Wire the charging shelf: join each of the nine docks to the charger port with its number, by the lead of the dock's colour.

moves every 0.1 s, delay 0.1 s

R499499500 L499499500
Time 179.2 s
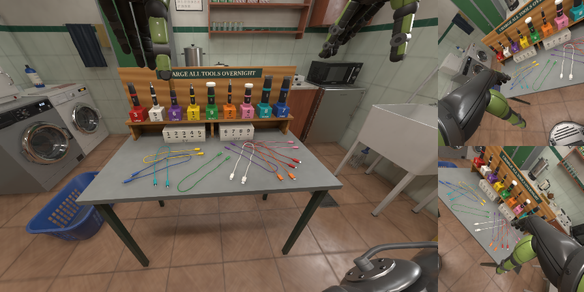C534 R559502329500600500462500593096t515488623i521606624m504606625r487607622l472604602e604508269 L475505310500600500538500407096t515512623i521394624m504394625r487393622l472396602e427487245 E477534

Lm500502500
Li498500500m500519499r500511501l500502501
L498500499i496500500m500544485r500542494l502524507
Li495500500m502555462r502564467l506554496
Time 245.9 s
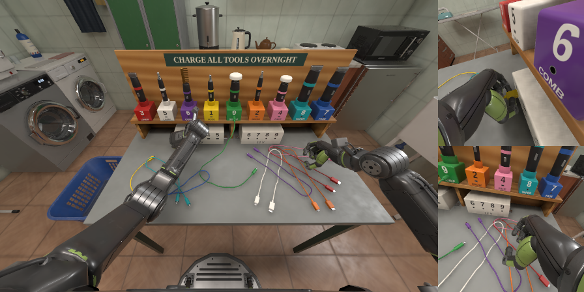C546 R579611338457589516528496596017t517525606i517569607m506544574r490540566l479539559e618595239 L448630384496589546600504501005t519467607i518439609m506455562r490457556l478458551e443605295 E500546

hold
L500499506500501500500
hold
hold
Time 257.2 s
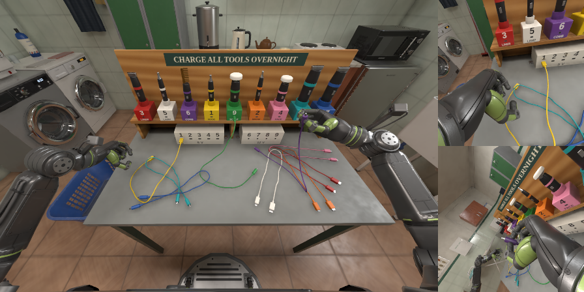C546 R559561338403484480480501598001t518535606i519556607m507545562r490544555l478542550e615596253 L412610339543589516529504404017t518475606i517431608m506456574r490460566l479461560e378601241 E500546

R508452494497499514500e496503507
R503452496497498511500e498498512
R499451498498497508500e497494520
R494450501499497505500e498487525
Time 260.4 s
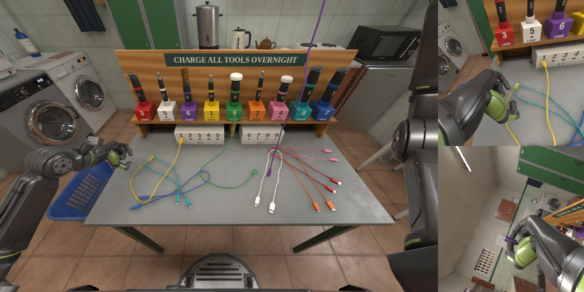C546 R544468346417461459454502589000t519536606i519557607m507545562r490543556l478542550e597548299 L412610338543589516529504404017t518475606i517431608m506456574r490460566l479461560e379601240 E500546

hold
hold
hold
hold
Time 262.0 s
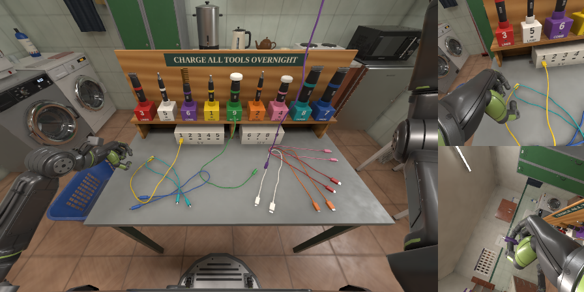C546 R544468345417461459454502589000t519536606i519557607m507545562r490543556l478542550e597549299 L412610338543589516529504404017t518475606i517431608m506456574r490460566l479461560e379601240 E500546

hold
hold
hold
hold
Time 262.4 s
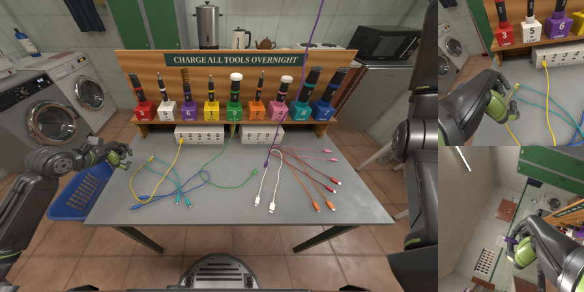C546 R544468345417461459454502589000t519536606i519557607m507545562r490543556l478542550e597549299 L412610338543589516529504404017t518475606i517431608m506456574r490460566l479461560e379601240 E500546

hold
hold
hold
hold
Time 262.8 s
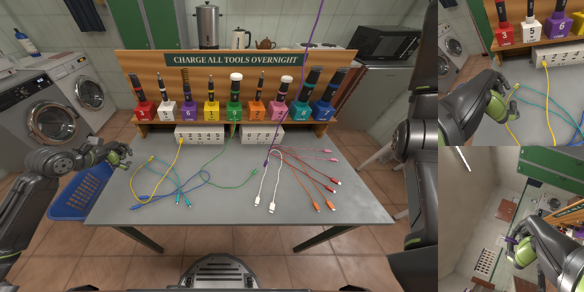C546 R544468345417461459454502589000t519536606i519557607m507545562r490543556l478542550e597549299 L412610338543589516529504404017t518475606i517431608m506456574r490460566l479461560e379601240 E500546

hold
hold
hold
Rt503527480i507473476
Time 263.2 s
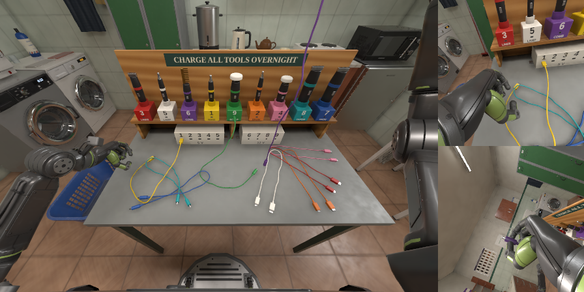C546 R544468345417461459454502589000t519536606i519557607m507545562r490543556l478542550e597549299 L412610338543589516529504404017t518475606i517431608m506456574r490460566l479461560e379601240 E500546

hold
hold
hold
hold
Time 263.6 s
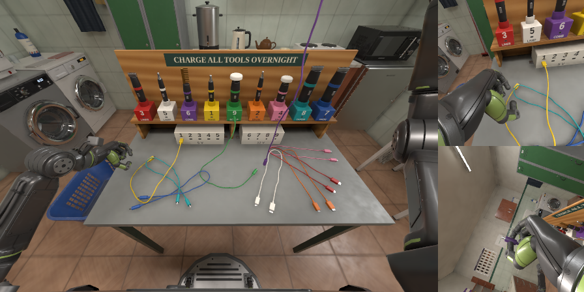C546 R544468345417461459454502589000t518536606i519556607m507545562r490543556l478542550e597549299 L412610338543589516529504404017t518475606i517431608m506456574r490460566l479461560e379601240 E500546

hold
hold
hold
hold
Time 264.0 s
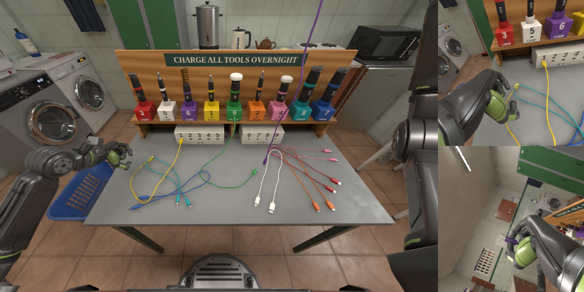C546 R544468345417461459454502589000t518536606i519556607m507545562r490543556l478542550e597549299 L412610338543589516529504404017t518475606i517431608m506456574r490460566l479461560e379601240 E500546

hold
hold
hold
hold
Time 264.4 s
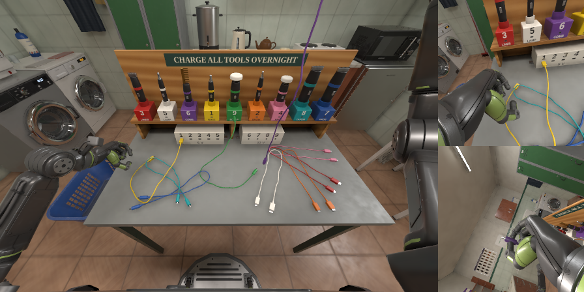C546 R544468345417461459454502589000t518536606i519556607m507545562r490543556l478542550e597549299 L412610338543589516529504404017t518475606i517431608m506456574r490460566l479461560e379601240 E500546

hold
hold
hold
hold
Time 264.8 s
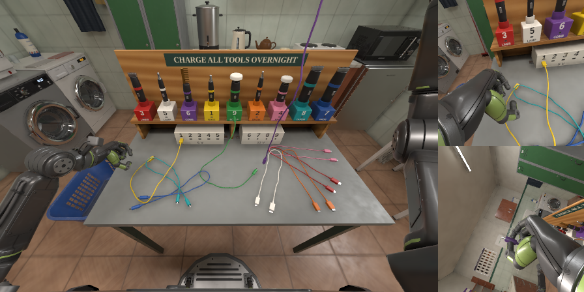C546 R544468345417461459454502589000t518536606i519556607m507545562r490543556l478542550e597549299 L412610338543589516529504404017t518475606i517431608m506456574r490460566l479461560e379601240 E500546

hold
R491499493501499499500
R480500487502498497500
R468500481503497495500
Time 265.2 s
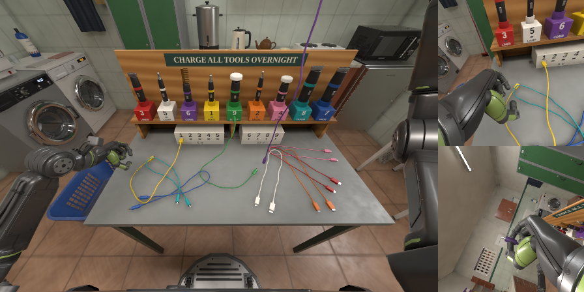C546 R541468344417463457453502588000t518536606i519556607m507545562r490543556l478542550e596549299 L412610338543589516529504404017t518475606i517431608m506456574r490460566l479461560e379601240 E500546

R461500477504495494500
R457500475505494493500t504526482i507474477
R456501475505495493500t503522485i506477480m500501499r500501499l500501500
R456501474505495493500t502519489i505480485m500501498r500501498l500501499e488491506
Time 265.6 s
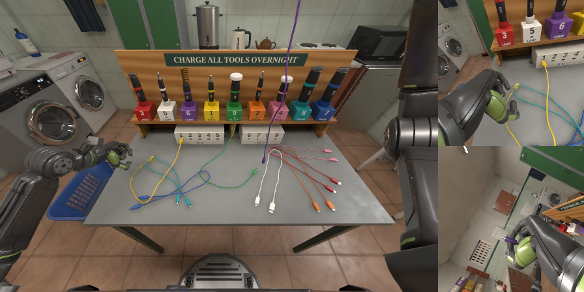C546 R524469334418474450447501585000t518536606i519556607m507545562r490543556l478542550e592547302 L412610338543589516529504404017t518475606i517431608m506456574r490460566l479461560e379601240 E500546

R457500473505495493500t501515492i504483488e487488506
R457500474505495493500t500512494i503485490r500500499e484486507
R456500474506495493500m500499501l500500501e483486506
R456502474506495493500
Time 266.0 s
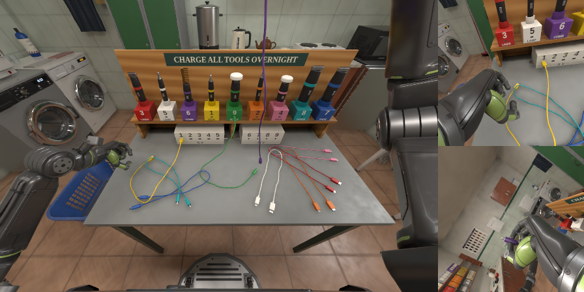C546 R504470323420486442441501581001t518535606i519556607m507546560r490544554l478543549e585541305 L412610338543589517529504404017t518475606i517431608m506456574r490460566l479461560e379601240 E500546

R457502474505495494500t502514493r500500501l501499501
R461505476505495495500
R466511479505496495500
R477521485503497496500
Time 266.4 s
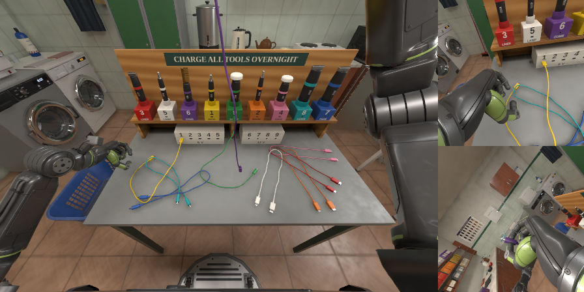C546 R486472313424499435435500576001t517535607i519556607m507545562r490544555l478542550e577537308 L412610338543589516529504404017t518475606i517431608m506456574r490460566l479461560e379601240 E500546

R490529490502498498500
R505533493
R517534494
R529533493499500501500e530532490
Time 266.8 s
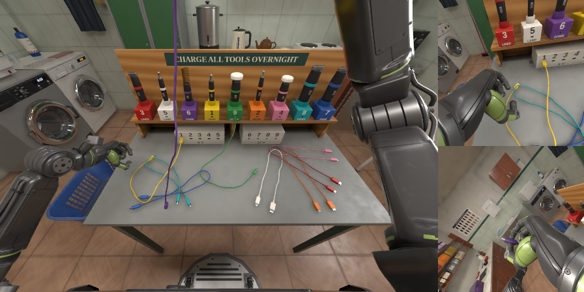C546 R483486309426502433433501574001t517535607i519556607m507545562r490544555l478542550e581547307 L413610338543589516529504404017t518475606i517431608m506456574r490460566l479461560e379601240 E500546

R537533492498500503500t503515491i503485489m500500501e535536484 Le501501500
R539534497495500506500
R537536503492500508500t503519489i504482487
R534538508489499511500t503522487i505480485
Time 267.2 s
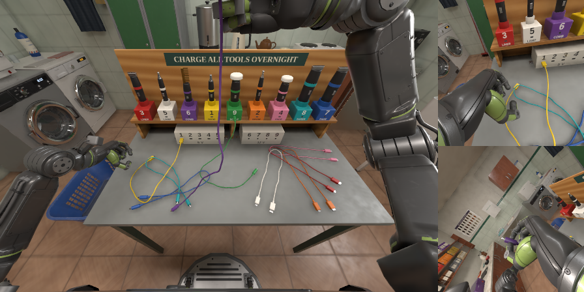C546 R497501307425494434434501575001t518534606i519556607m507545562r490544555l478542550e595566299 L412609338543589517529504404017t518475606i517431608m506456574r490460566l479461560e379602241 E500546

R530538510488499513500t503524484i505478482
R526540514488500512500t503527481i506476479
R522541517490500510500t504529479i507474476
R515543521493499508500
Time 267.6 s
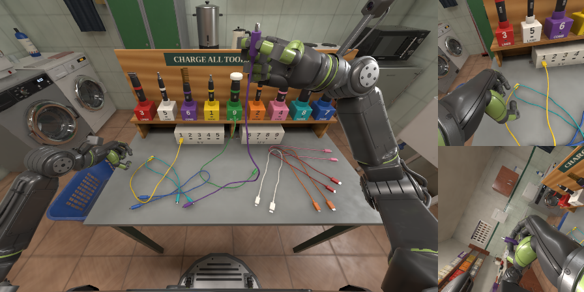C546 R510518313428469438434502575000t518535606i519556607m507545563r490544555l478542550e599590286 L412610338543589516529504404017t518475606i517431608m506456574r490460566l479461560e379602240 E500546

R508541521496499505500
R503525513t504526481i507474478
R501507503t503523485i506477482m500500499r500500499
R501499499500500500500t503519488i505480485m500501498l500501499
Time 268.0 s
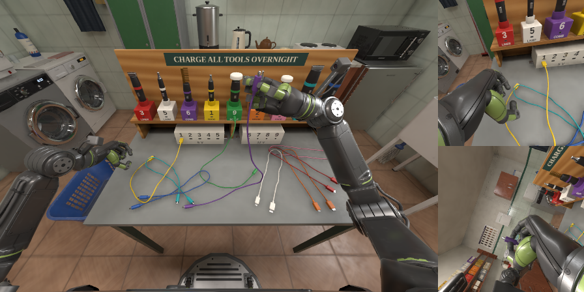C546 R513532320431462439433502574000t518536606i519556607m507545563r490544555l478542550e595599282 L412610338543589516529504404017t518475606i517431608m506456574r490460566l479461560e379602240 E500546

Rt502515492i504483489
Rt501512493i503486490
R501500499m500500501l500500501
R500514508
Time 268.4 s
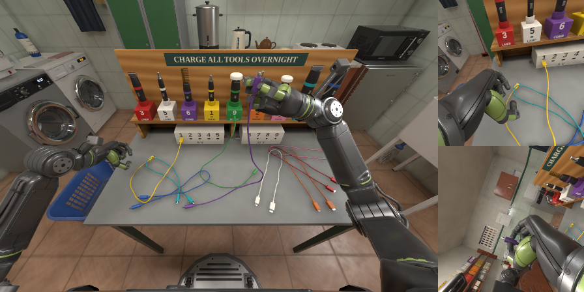C546 R513532320431461439433502574001t518535606i519556607m507546561r490544554l478543550e595599282 L412610338543589516529504404017t518475606i517431608m506456574r490460566l479461560e379602241 E500546

R499532519
R500541525501501500500t502514493m500499501r500500501e488514496
R501543525502501499500
R502543524504502496500
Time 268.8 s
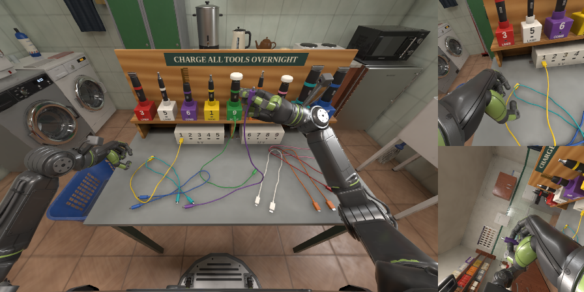C546 R513546329430462439434502575001t518534606i519556607m507545562r490544555l477543550e590605281 L412610338543589516529504404017t518475606i517431608m506456574r490460566l479461560e379602241 E500546

R504542522506504493500
R507540519509506490500t502517491i503484489l501499500
R509538517511507488500t503520488i504481486
R510535515511507487500
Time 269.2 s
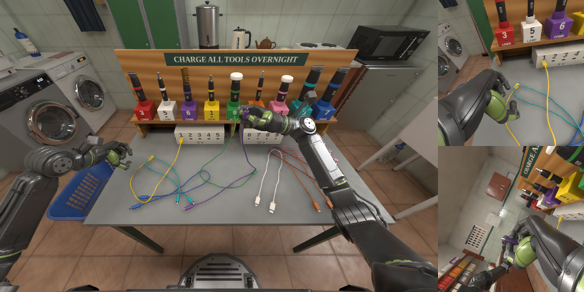C546 R515565338423477441439501579001t519535606i519556607m507545562r490544555l478542551e589605281 L412610338543589516529504404017t518475606i517431608m506456574r490460566l479461560e379602240 E500546

R510533514511507486500t502518490i504483488
R509533513510507485500t501514493i503486491
R509533513510508485500e510494498
R509530512509509486500e512495494
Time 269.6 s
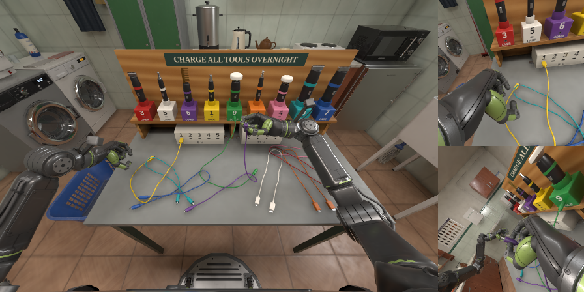C546 R518582345415504447447501585001t519534606i519556607m507545562r490544555l478542551e592603280 L412610338543589516529504404017t518475606i517431608m506456574r490460566l479461560e379602240 E500546

R508527510508511487500
R508522507507513488500
R507516504505515490500
R506511502504516491500
